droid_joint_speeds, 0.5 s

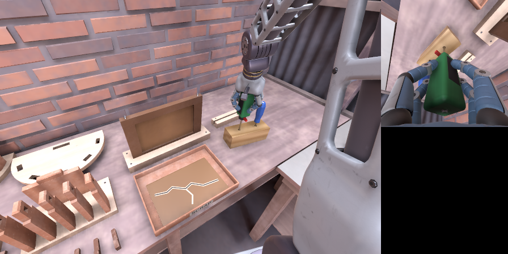R joints 14 19 114 -11 33 -59, 793 -151 202, 22 -16 -96, 59 80 0, 23, tips 19 -19 146, 18 20 146, -18 17 146, -18 -18 146. Torso joints 422. Base. Head -12 41. Camera 289 173 581, 74 -16 -66, -21 -98 0

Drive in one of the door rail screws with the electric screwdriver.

[0.00, -0.10, -0.08, 0.05, 0.18, -0.06, 0.94, 0.000, 0.008, -0.006, 0.000, -0.010, -0.010, 0.000, -0.010, -0.010, 0.000, 0.010, -0.008, 0.000, 0.000, 0.000, 0.000, 0.00, 0.00]
